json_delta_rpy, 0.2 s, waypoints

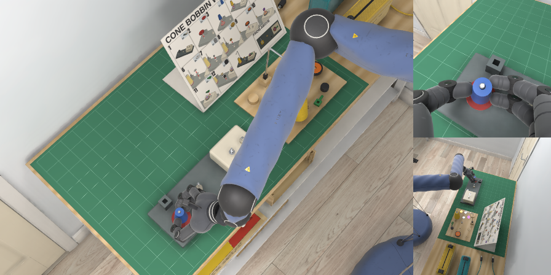R 894 124 904, 66 -2 -75, -2 -100 1, 24, tips 0 -25 158, 15 19 160, -15 23 160. Base. Camera 603 506 2366, 18 -39 -90, -95 -30 -6

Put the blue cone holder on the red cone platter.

{"arm": {"position": {"x": -0.9, "y": 0.0, "z": -2.8}, "grip": 0.06, "thumb": {"thumb_x": 0.0, "thumb_y": 7.2, "thumb_z": -3.3}, "index": {"index_x": 0.0, "index_y": -4.1, "index_z": -2.1}, "middle": {"middle_x": 0.0, "middle_y": -7.9, "middle_z": -3.5}}, "base": {"forward": 0.1, "left": 0.0, "turn_left": 0.0}}
